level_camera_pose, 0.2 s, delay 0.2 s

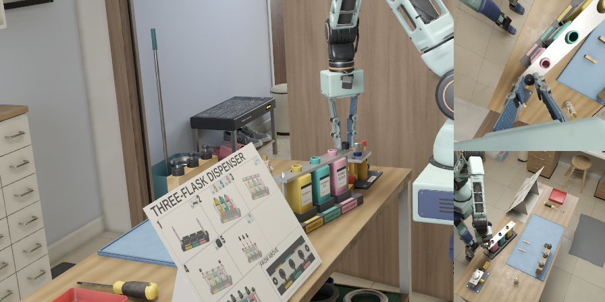R 263 522 1873, 0 100 1, -96 1 -27, 23. Base. Camera 694, -2 27 96, 100 8 0
R566631718500600501404501473023 B500500500

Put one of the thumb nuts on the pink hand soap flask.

R565631718500600500404500472035
